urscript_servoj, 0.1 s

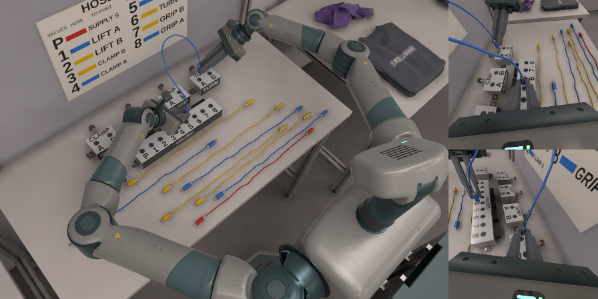R joints 78 39 -80 62 -60 57 -58, 815 -208 950, 27 68 -68, 93 -37 -1, 13. L joints 78 31 -86 89 -77 45 -32, 694 -23 948, 13 -72 -68, -98 -18 0, 13. Torso joints 704. Base. Camera 91 460 2038, 33 -39 -86, -66 -74 9
servoj([1.3590, 0.6762, -1.3998, 1.0790, -1.0529, 0.9971, -1.0201]) # right
rq_move(230) # right
servoj([1.3681, 0.5392, -1.4994, 1.5461, -1.3412, 0.7838, -0.5629]) # left
rq_move(230) # left
set_torso([0.704])
set_base([0.000, 0.000, 0.0000])

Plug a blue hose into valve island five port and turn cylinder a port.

servoj([1.3390, 0.6718, -1.3976, 1.0697, -1.0556, 0.9858, -1.0365]) # right
rq_move(254) # right
servoj([1.3511, 0.5376, -1.5020, 1.5407, -1.3476, 0.7733, -0.5746]) # left
rq_move(255) # left
set_base([0.000, 0.000, 0.0001])
